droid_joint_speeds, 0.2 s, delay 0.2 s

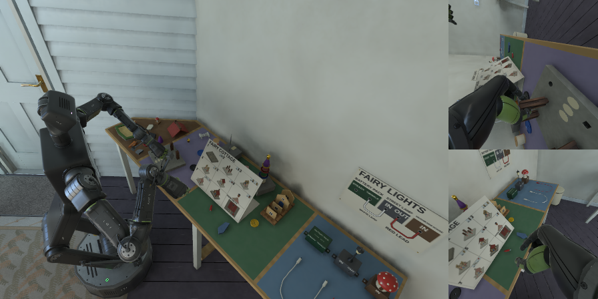R joints 41 64 -15 134 53 -108 119, 448 -326 1122, 46 41 -79, 42 -88 -21, 8, tips 15 30 125, 16 63 125, 6 44 74, -10 40 66, -22 39 60. L joints 74 52 -104 111 29 -23 -8, 500 114 887, 66 3 -75, -2 100 2, 6, tips 16 -31 124, 16 -58 126, 6 -45 62, -10 -43 56, -22 -42 51. Torso joints 464. Base. Camera 188 -1026 2102, 39 60 -70, 87 -49 7

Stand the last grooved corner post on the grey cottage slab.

[0.00, 0.00, 0.00, 0.00, 0.00, 0.00, 0.00, 0.92, 0.000, 0.000, 0.000, 0.000, 0.000, 0.000, 0.000, 0.000, 0.000, 0.000, 0.000, 0.000, 0.000, 0.000, 0.000, -0.17, 0.02, 0.12, -0.02, -0.17, 0.05, 0.06, 1.00, 0.000, 0.000, 0.000, 0.000, 0.000, 0.000, 0.000, 0.000, 0.000, 0.000, 0.000, 0.000, 0.000, 0.000, 0.000, 0.000, 0.000, 0.000, 0.00]
